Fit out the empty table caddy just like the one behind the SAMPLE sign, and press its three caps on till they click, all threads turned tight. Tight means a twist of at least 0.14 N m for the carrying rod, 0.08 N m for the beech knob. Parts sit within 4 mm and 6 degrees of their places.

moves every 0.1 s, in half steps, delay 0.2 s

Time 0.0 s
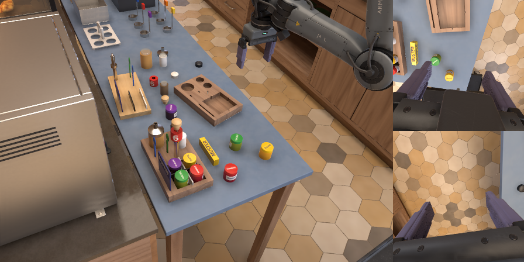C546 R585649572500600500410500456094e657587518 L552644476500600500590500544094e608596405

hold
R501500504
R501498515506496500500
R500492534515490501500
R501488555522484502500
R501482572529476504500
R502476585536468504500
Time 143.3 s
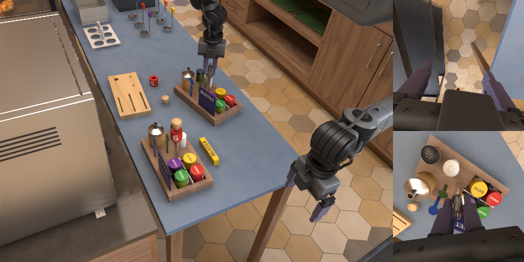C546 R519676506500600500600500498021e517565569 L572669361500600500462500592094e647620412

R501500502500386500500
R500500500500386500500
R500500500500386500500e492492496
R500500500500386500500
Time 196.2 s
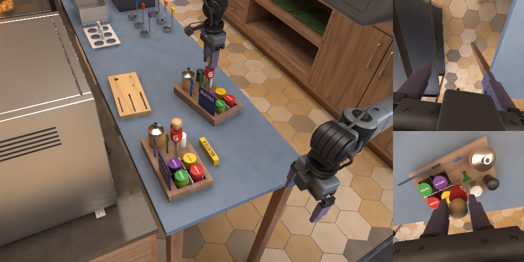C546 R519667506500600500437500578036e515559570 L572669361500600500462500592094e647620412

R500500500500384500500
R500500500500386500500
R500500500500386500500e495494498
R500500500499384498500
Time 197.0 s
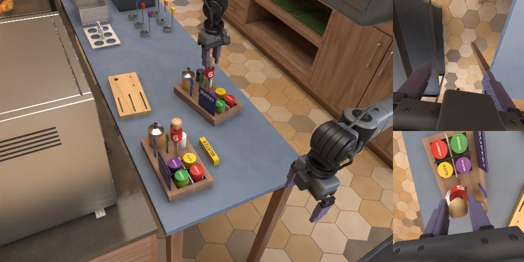C546 R519667506500600500431500428036e514557569 L572669361500600500462500592094e647620412

R500500500500484500500
R500500500
hold
R500500500500502500464
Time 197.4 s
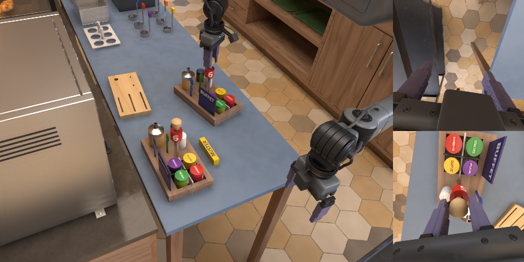C546 R519667506500600501447501415036e514557569 L572669361500600500462500592094e647620412

R500500500
hold
hold
hold
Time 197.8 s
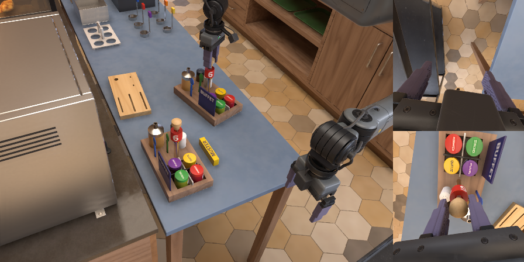C546 R519667506500600501446501416032e514557569 L572669361500600500462500592094e647620412

hold
R500500500500504500500
R500500500500530500500
R500500500500562500500e497496499
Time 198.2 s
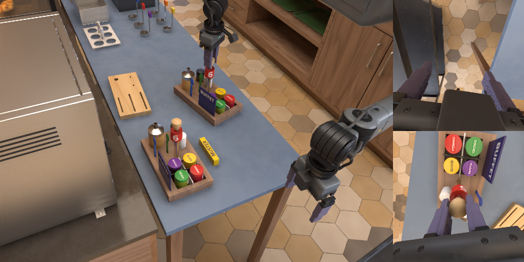C546 R519667506500600501445501416028e514557569 L572669361500600500462500592094e647620412

R500500500500590500500
R500500500500608500500
R500500500500614500500
R500500500500616500500
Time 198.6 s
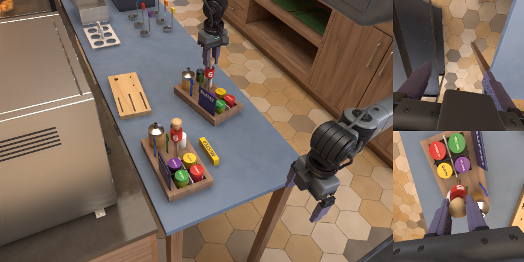C546 R519667506501600500406501465028e514557569 L572669361500600500462500592094e647620412

R500500500500616500500
R500500500500616500500e500498500
R500500500500614500500
R498500501500614500500
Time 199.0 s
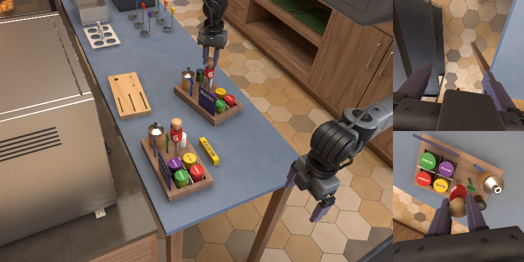C546 R519667506501600500413501549028e515558570 L572669361500600500462500592094e647620412

R498500501500616500500
R498500501500616500500
R498500501500616500500
R498500501500616500500
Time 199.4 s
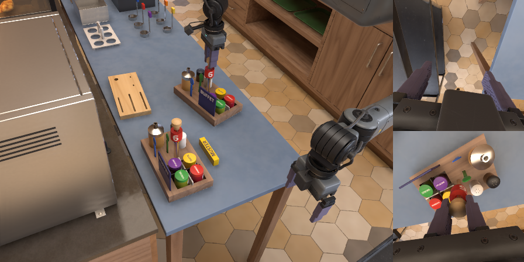C546 R519667506500600499482501598028e516559571 L572669361500600500462500592094e647620412

R498500501500616500500e499500498
R498500501500616500500
R498500501500614500500
R499500503500614500500
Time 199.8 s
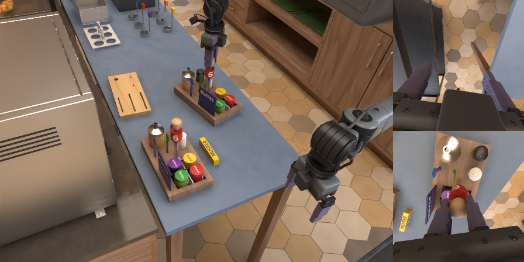C546 R519667506500600499564501576028e516559571 L572669361500600500462500592094e647620412

R501500502500616500500
R501500502500616500500e499500498
R501500502500616500500
R500500500499616498500
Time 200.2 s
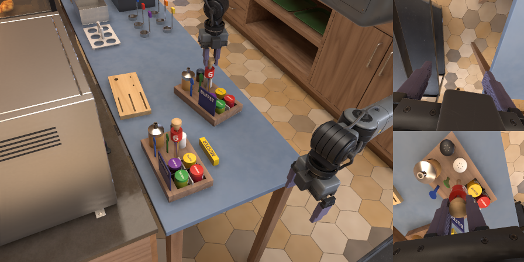C546 R519667506499600500600501500028e517560571 L572669361500600500462500592094e647620412

R500500500499616498500
R501500502500616500500
R500500500500614500500
R500500500500612500500e497500499
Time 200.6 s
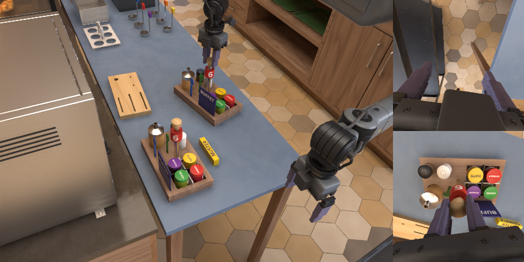C546 R519667506499600500572500430028e517560571 L572669361500600500462500592094e647620412

R500500500500598500500
R500500500500578500500
R500500500500546500500
hold
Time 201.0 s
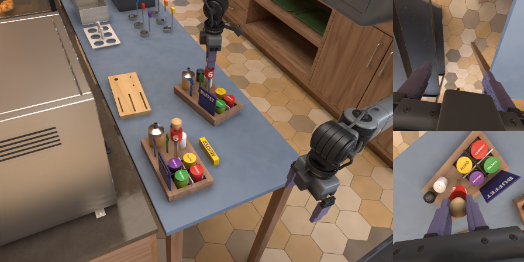C546 R519667506500600501496501400028e517561571 L572669361500600500462500592094e647620412

hold
hold
R500500500500500500510
R500500500500500500508
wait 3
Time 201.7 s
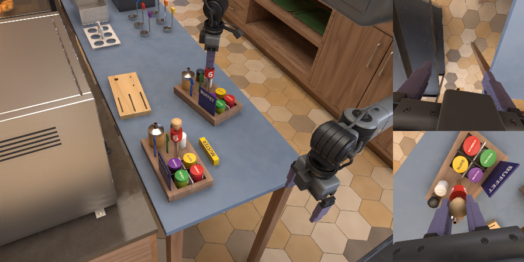C546 R519667506500600501489501401028e517561571 L572669361500600500462500592094e647620412

hold
R500500500500482500500
R500500500500452500500
R500500500500424500500
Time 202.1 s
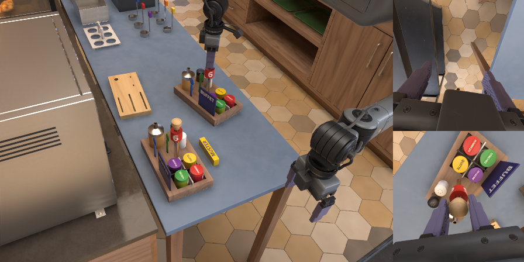C546 R519667506500600501490501400036e517561571 L572669361500600500462500592094e647620412

R500500500500402500500e497496499
R500500500500388500500
R500500500500384500500
R501500502500384500500
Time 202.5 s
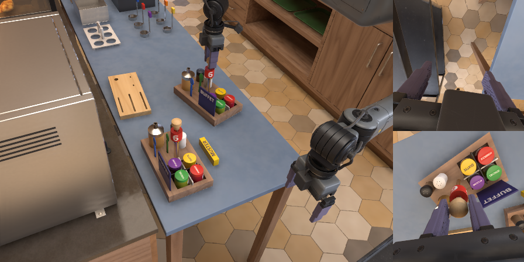C546 R519667506500600500540501409036e517561571 L572669361500600500462500592094e647620412

R500500500500386500500e496492500
R500500500500386500500
R497500499500384500500
R501500502500384500500
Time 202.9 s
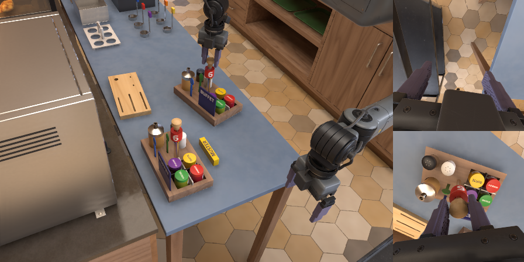C546 R519667506500600500596500473036e517560571 L572669361500600500462500592094e647620412

R500500500500386500500
R500500500500384500500
R500500500500384500500e494494496
R500500500500384500500
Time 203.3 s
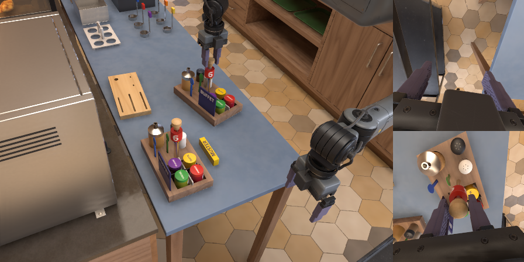C546 R519667506500600499583500556036e517560571 L572669361500600500462500592094e647620412

R499500498500384500500
R502500499500386500500
R500500500500384500500
R500500500500384500500e495496498
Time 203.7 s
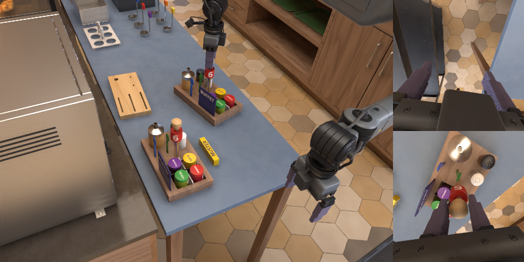C546 R519667506500600500498500600036e516559570 L572669361500600500462500592094e647620412

R500500500498384501500
R500500500500386500500
R501500502500386500500
R499500498500384500500e492494496
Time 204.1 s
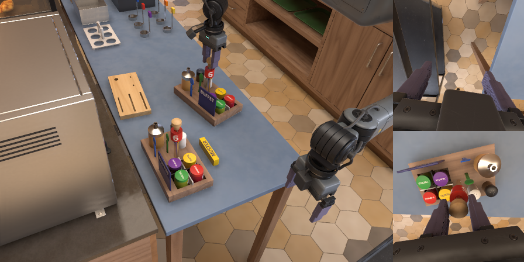C546 R519667506500600500422500563036e515558570 L572669361500600500462500592094e647620412

R500500500500384500500
R500500500500384500500
R501500502500384500500
R500500500500394500500
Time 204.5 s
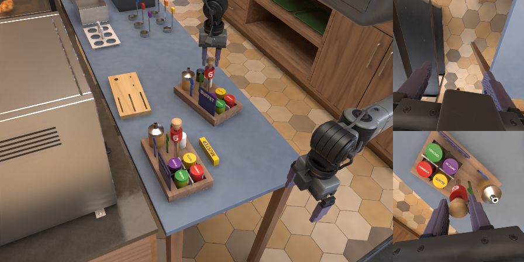C546 R519667506500600500400500491036e514558569 L572669361500600500462500592094e647620412

R500500500500412500500e494494496
R500500500500438500500
R500498500500472500500
hold
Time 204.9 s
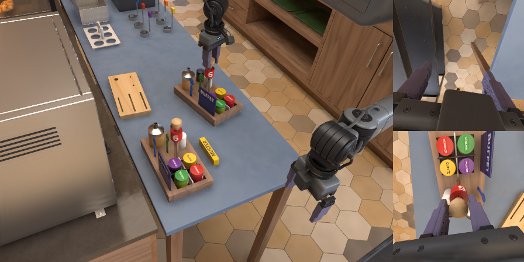C546 R519667506500600500436500423036e514557569 L572669361500600500462500592094e647620412

hold
hold
R500502500500500500464
hold
R500500500
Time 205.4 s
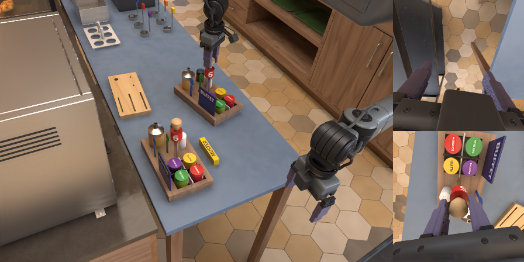C546 R519667506500600500446500416036e514557569 L572669361500600500462500592094e647620412

hold
hold
hold
R500500500500516500500
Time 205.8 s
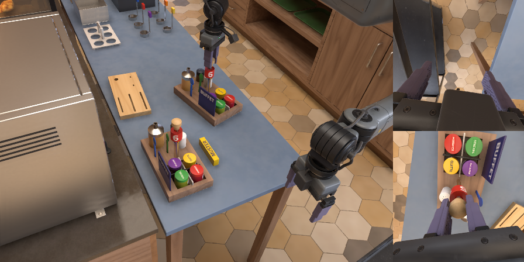C546 R519667506500600500446500416028e513557569 L572669361500600500462500592094e647620412

R500500500500548500500
R500500500500578500500
R500500500500600500500
R500500500500610500500
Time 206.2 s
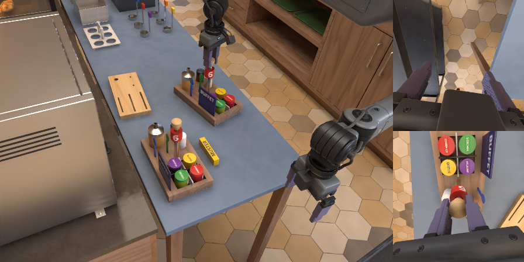C546 R519667506500600500421500438028e514558569 L572669361500600500462500592094e647620412

R500500500500614500500
R500500500500616500500e499496503
R500500500500616500500
R500500500500616500500
